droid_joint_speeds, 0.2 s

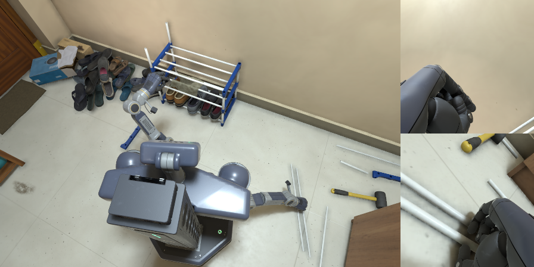R joints 85 19 -18 39 -15 -21 31, 193 -659 3, 1 -3 -100, 9 -99 3, 9, tips 18 30 107, 18 64 106, 6 43 74, -10 40 66, -21 39 60. L joints -9 50 30 113 39 -84 -31, 558 169 681, 74 -40 -54, -48 26 -84, 0, tips 21 -44 81, 17 -48 124, 6 -44 74, -10 -40 66, -23 -38 60. Torso joints 19. Base. Camera -210 -169 1586, 46 12 -88, 15 -99 -5

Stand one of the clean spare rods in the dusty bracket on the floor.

[0.00, 0.00, 0.00, 0.00, 0.00, 0.00, 0.00, 0.94, 0.000, 0.000, 0.000, 0.000, -0.012, 0.001, 0.000, 0.000, 0.000, 0.000, 0.000, 0.000, 0.000, 0.000, 0.000, 0.00, 0.00, 0.00, 0.00, 0.00, 0.00, 0.00, 1.00, 0.000, 0.000, 0.000, 0.000, 0.000, 0.000, 0.000, 0.000, 0.000, 0.000, 0.000, 0.000, 0.000, 0.000, 0.000, 0.000, 0.000, 0.000, 0.00]
